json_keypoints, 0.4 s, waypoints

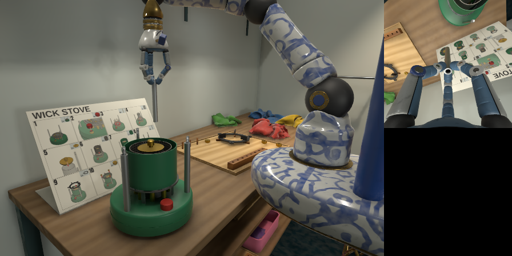R 528 191 349, 0 1 -100, 83 56 1, 10, tips 0 -12 146, 11 6 146, -12 7 146. Base. Camera -51 717 394, 60 -76 -25, -78 -63 1
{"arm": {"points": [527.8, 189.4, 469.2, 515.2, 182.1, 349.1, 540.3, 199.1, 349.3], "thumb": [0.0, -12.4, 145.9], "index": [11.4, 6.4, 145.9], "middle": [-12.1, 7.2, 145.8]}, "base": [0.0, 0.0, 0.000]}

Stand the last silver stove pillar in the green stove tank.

{"arm": {"points": [496.3, 296.2, 486.8, 487.7, 291.7, 366.8, 503.1, 304.5, 366.9], "thumb": [0.0, -3.1, 141.0], "index": [-0.7, -1.1, 138.8], "middle": [-0.9, 0.2, 139.7]}, "base": [0.1, 0.0, 0.000]}
